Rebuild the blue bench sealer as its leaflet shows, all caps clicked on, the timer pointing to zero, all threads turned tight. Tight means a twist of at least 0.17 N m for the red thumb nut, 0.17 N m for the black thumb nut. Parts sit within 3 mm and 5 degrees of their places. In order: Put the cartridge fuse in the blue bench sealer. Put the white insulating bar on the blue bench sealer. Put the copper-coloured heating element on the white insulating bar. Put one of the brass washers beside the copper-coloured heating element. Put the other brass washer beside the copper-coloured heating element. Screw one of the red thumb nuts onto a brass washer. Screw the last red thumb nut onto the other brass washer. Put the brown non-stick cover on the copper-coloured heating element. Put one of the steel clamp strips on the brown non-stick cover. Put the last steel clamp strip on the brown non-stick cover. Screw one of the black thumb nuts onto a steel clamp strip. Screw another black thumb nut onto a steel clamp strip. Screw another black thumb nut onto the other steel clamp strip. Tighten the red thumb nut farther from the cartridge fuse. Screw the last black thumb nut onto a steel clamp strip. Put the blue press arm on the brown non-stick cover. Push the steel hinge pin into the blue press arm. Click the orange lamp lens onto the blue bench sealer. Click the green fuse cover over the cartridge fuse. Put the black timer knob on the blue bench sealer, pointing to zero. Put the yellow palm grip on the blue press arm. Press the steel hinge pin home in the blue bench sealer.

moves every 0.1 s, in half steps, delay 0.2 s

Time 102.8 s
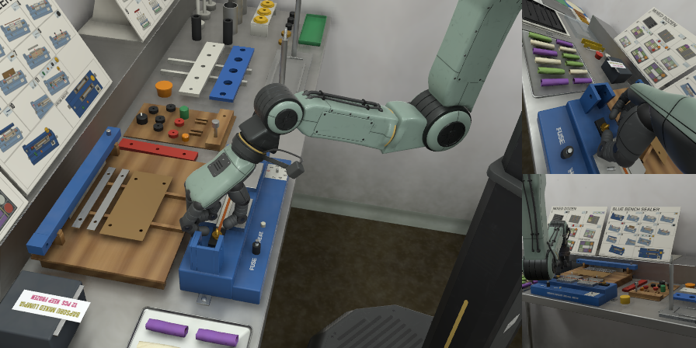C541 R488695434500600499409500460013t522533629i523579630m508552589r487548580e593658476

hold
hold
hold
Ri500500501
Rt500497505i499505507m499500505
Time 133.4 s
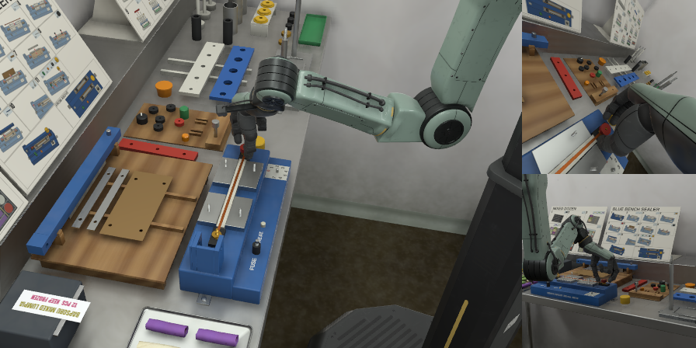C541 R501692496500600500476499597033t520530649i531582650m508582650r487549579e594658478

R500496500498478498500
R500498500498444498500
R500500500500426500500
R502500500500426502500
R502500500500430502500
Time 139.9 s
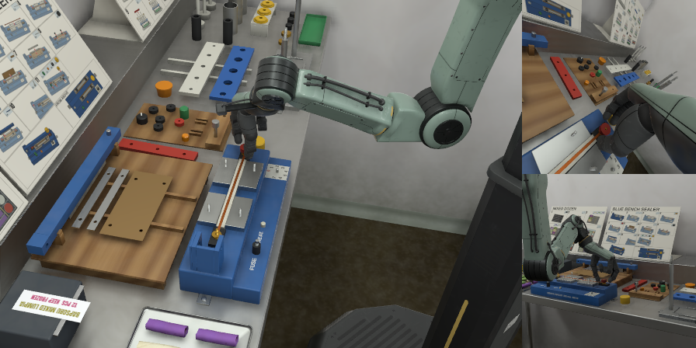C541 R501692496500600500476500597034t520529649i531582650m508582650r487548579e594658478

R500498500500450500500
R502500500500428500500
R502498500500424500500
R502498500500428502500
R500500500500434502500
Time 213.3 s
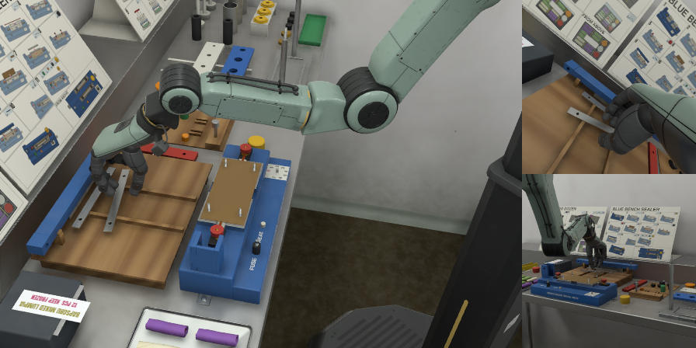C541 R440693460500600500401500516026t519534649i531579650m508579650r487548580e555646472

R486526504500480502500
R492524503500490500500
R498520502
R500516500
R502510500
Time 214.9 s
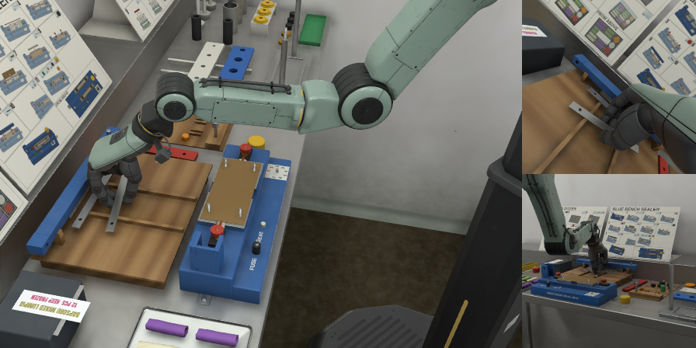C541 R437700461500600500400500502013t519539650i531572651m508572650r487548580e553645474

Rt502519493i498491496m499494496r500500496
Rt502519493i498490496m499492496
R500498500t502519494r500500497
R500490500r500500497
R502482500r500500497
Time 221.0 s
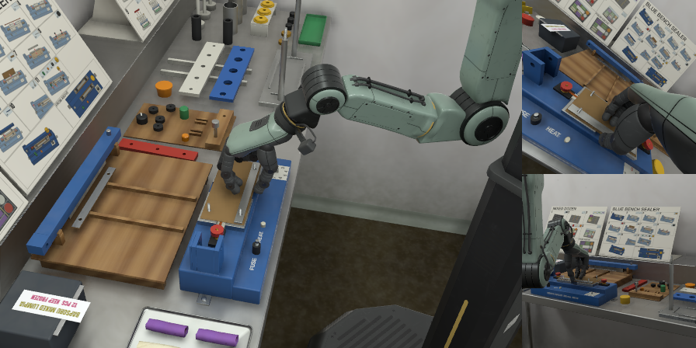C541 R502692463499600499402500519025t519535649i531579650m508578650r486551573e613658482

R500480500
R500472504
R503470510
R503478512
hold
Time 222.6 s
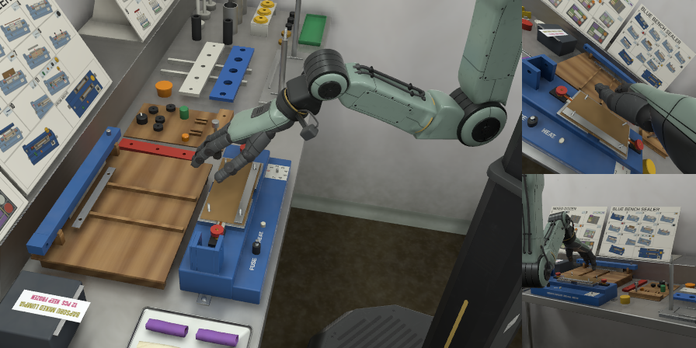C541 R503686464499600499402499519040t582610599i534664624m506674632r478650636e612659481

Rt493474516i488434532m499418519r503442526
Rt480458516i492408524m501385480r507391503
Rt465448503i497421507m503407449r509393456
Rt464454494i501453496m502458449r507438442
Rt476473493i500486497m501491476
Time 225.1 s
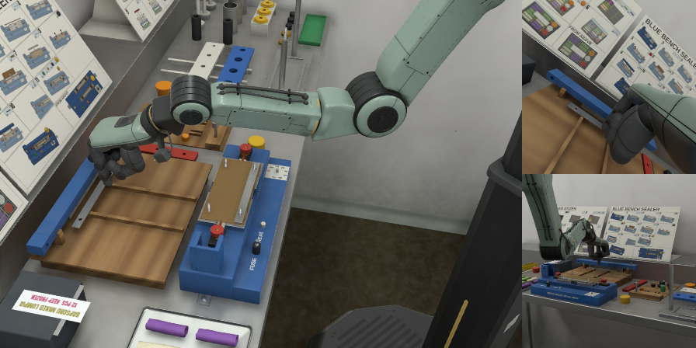C541 R434690463479598504404479519000t527553597i523558649m508553590r487548580e559648472

hold
hold
R500500500
R498508500
R494522501
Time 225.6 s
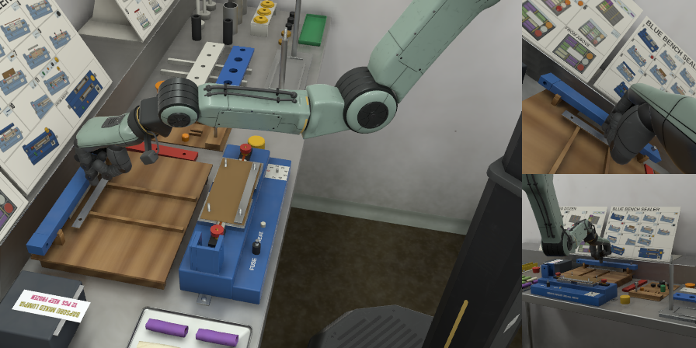C541 R427690463476597505405476519000t527553597i523558649m508553590r487548580e555646472

R492530503
R492528503
R494522501
R498516500
R506510499
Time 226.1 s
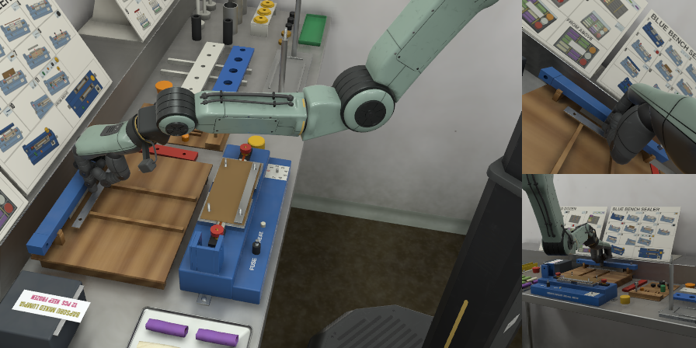C541 R425696463477597505405476519000t527553597i523558649m508553590r487548580e554645472

R516504498
R524502495
R526502495
R524504495
R524502495
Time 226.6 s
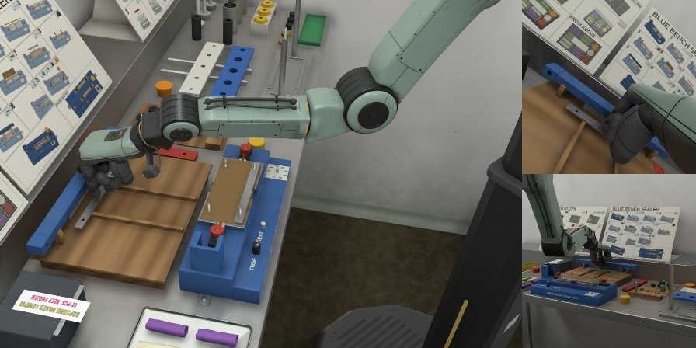C541 R428698463476597505405476519000t527553597i523558649m508553590r487548580e556646472

R526504495
R526504497
R524502497
R524502495
R520496496i500498499
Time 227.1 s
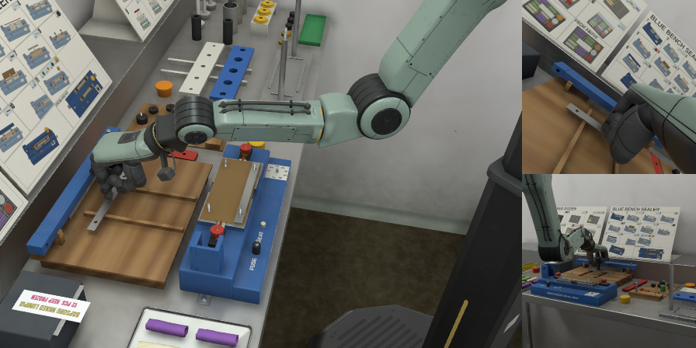C541 R434698461476597505405475519000t527553597i523558649m508553590r487548580e562650472

R514486496
R508472497
R508460499
R508460499
R508468499
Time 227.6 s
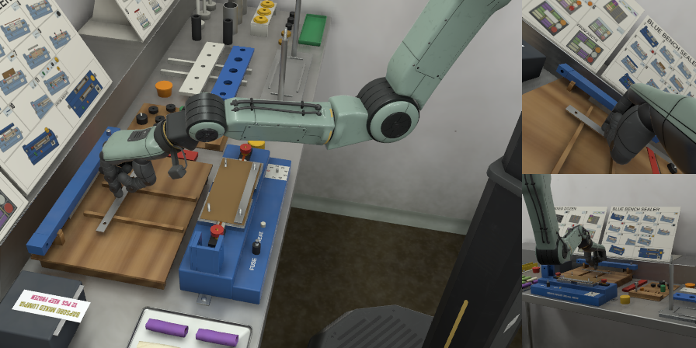C541 R438696461476597505405476519000t527553597i523556648m508553590r487548580e566651472

R506478499
hold
hold
hold
hold
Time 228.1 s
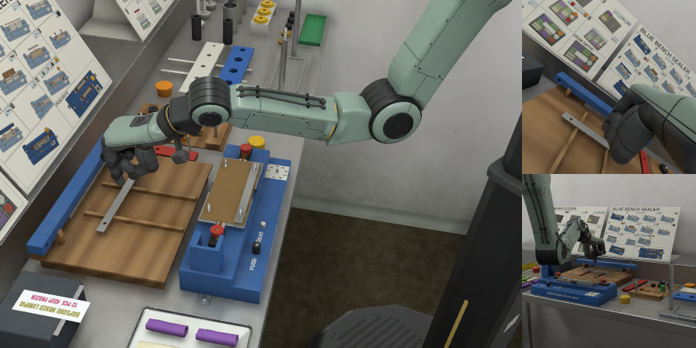C541 R440688460476597505405476519000t527553597i523556648m508553590r487548580e567652472

Rt500501502i500503501m500500501
Rt499500517i499520505m500501513
Rt496481544i501544506m499511537
Rt493448549i505552502m499545554
Rt494436531i506542498m501569544
Rt497456509i506526495m502560521
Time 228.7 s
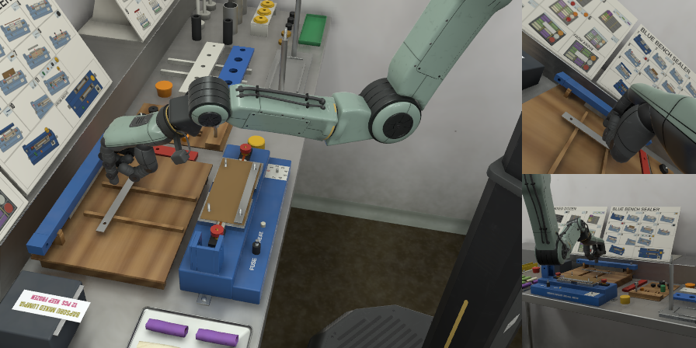C541 R440688460476597505405476519000t526552617i522577653m507553606r487548580e567652472

Rt499478497i504515496m501528502
Rm500510500
Rt500496499m500504500
Rt500498500
hold
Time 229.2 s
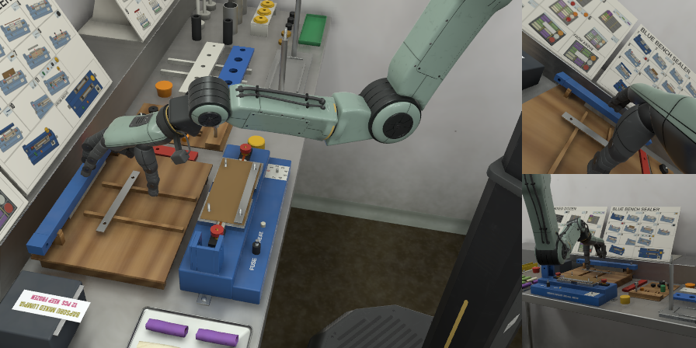C541 R440688460476597505405476519115t520489647i531624649m508622649r487548580e567652472

hold
R498502500500500496500t500508501i500494501m500498500
R496506498499500492500t500511501i500491501m500494500
R494506499497500490500t500511501i500489501m500491500
R492508501497500488500t500510500i500490500m500489500
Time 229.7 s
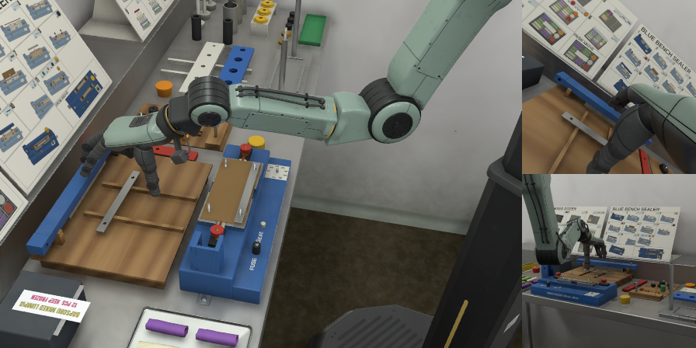C541 R440688460478597505405477519115t520488648i531624649m508625650r487548580e566651472

R492508501499500490500t500510500i500490500m500489500
R494506499499500490500t500511500i500489500m500489500
R496506498499500490500t500511500i500489500m500489500
R496508500499500490500t500511500i500489500m500489500
R494506499497500490500t500511500i500489500m500489500
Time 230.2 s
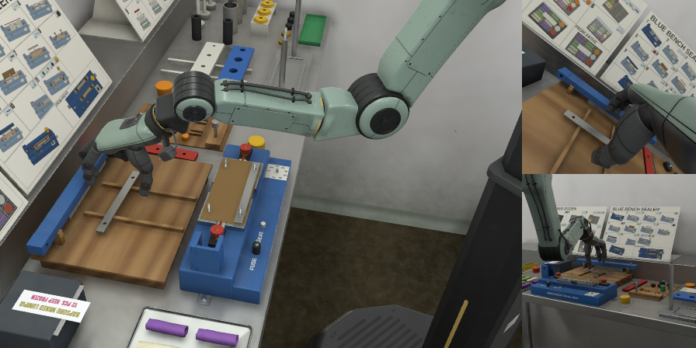C541 R439690460487599502403487519082t520506649i531606650m508609650r487548580e560649472

R494508501497500490500t500510500i500489500m500489500
R492506501499500490500t500509500i500489500m500489500
R494506501499500490500t500509500i500489500m500489500
Rt500509500i500494500m500489500
R500502500t500509500i500494500m500494500
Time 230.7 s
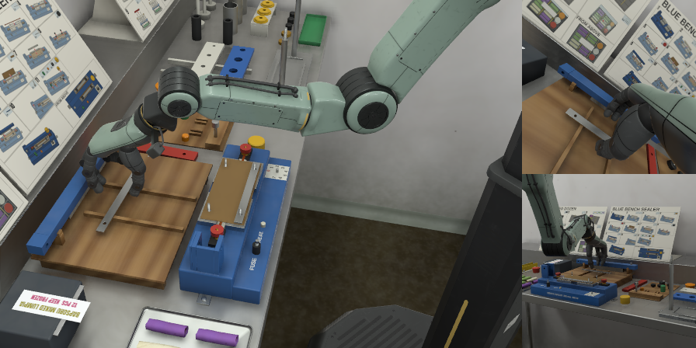C541 R437692460497600501402497520049t520522649i531588650m508592650r487548580e554645472

Rt500503500m500495500
Rt500503500m500496500
R500502500t500503499i500497499m500497499r500500499
R502514500500504500500t500502500i500499500m500498500r500501500
R504526500500506500500t500504499i500497499m500498499r500500499
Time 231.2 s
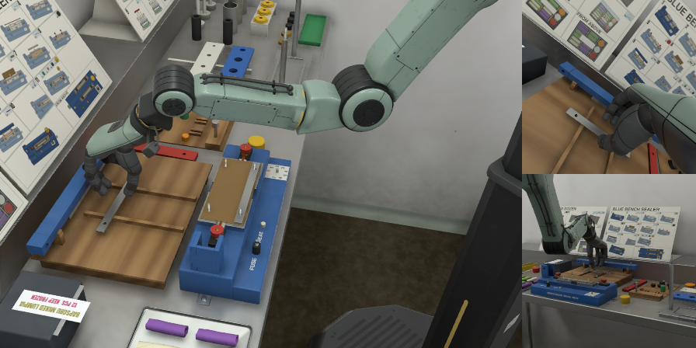C541 R437693460499600500402499520029t520532649i531579650m508580650r487548580e553645472

R502526500500504500500t500499500i500501500m500500501r500500501
R502520500t500499500
R500518500
R500516502
R500508502
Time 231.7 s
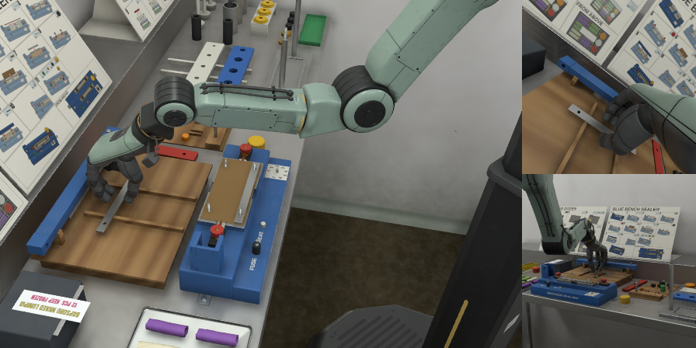C541 R437698460499600500403499522025t520534648i531578650m508579650r487548580e553645471

hold
hold
Rt500503500i500498500m500496499
Rt500504500i500496500m500494499
hold
Rt500504500i500496500m500496500
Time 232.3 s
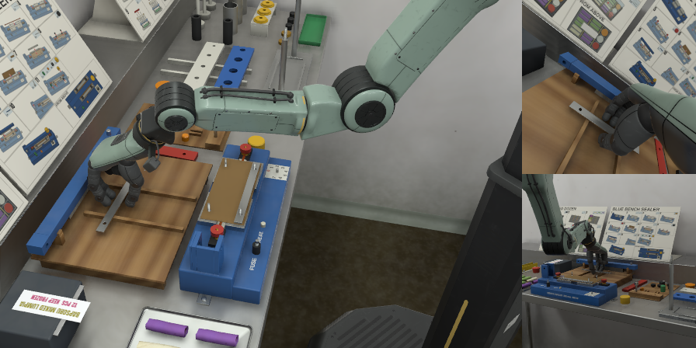C541 R438700460499600500403499522026t520534648i531578650m508579650r487548580e553645471

Rt500503500i500496500m500496500
Rt500503500i500496500m500496500
Rt500504500i500496500m500501500
Rt500499500i500495500
Rt500504499i500499499m500498499r500500499
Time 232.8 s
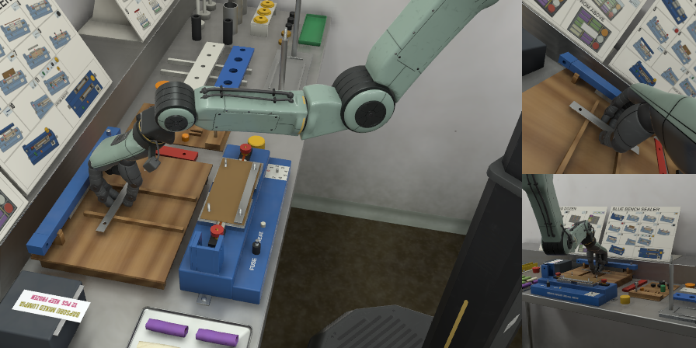C541 R438700460499600500403499522014t520538649i531572650m508571650r487548580e553645471

R500502500t501511497i499496498m500494498r500500497
Rt501518494i498494497m500491497r500500496
Rt502518494i498493498r500500496
R500496500i499492498m500492497r500500496
R500488500t501516495r500500497
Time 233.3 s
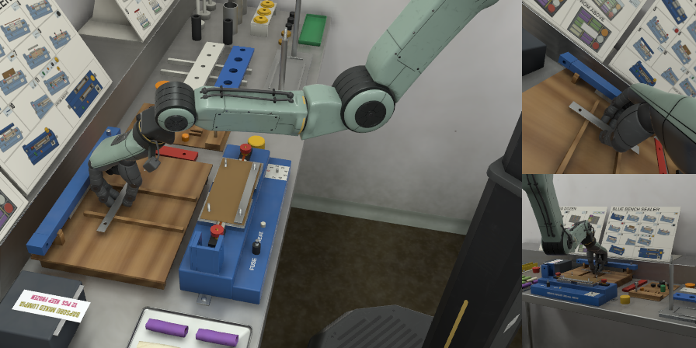C541 R438700460499600500403499522011t520540648i531571649m508570649r487548578e553645471

R500480500i499491497r500500497
R504478500m499491496r500501497
R516478502
R535480504r500501497
R555480508
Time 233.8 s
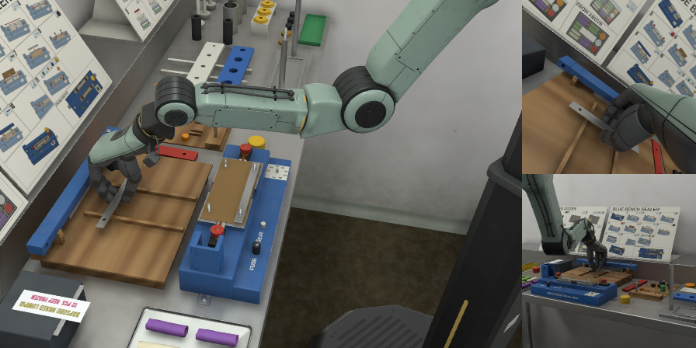C541 R438698460499600500403499522011t520541648i531571650m509571650r487548573e554645471

R574480510500498498500r500501497
R584482511
R590484512500498498500
R594484513r499501499
R594486513500498498500
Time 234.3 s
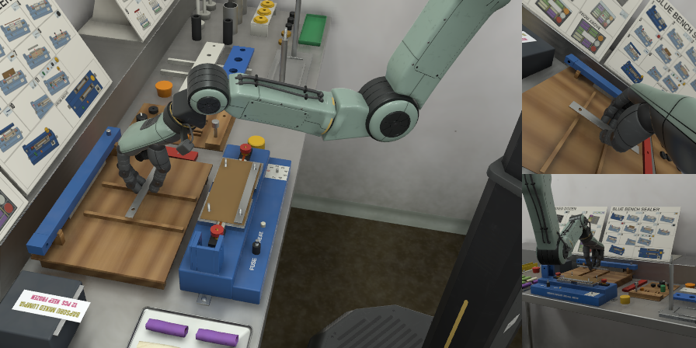C541 R454692462499600500402499522011t520541648i531570650m508570650r487550568e568652474

R590488512
R582490511500498498500
R569494508
R551498506502498498500
R533500504
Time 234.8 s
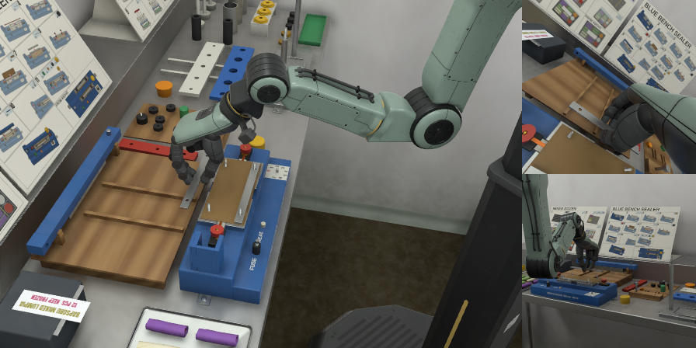C541 R479688465499600500402499520011t520541648i531570650m508570650r486551567e591658477

hold
hold
hold
R500504500
R500508500
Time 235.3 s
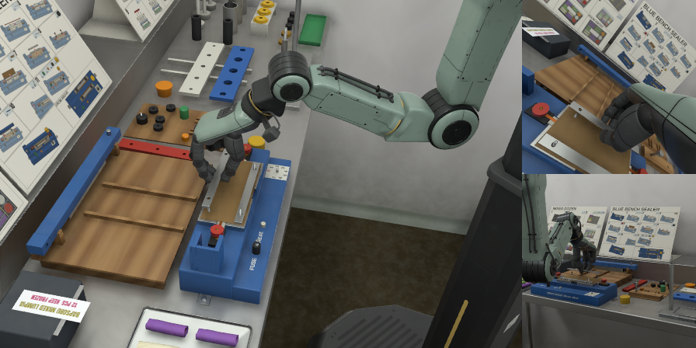C541 R487688466499600500402499519011t520541648i531570650m508570650r486551567e598659478

R500510500
R500510500
R498508500
R498506500
hold
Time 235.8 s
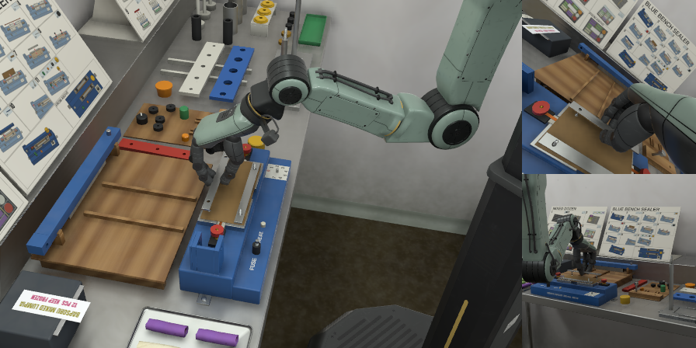C541 R487690466500600500402500519011t520541648i531570650m508570650r486551567e598659478

R502500498
R502500498
R502500500
R504500500t502516495m499491496
R502500502
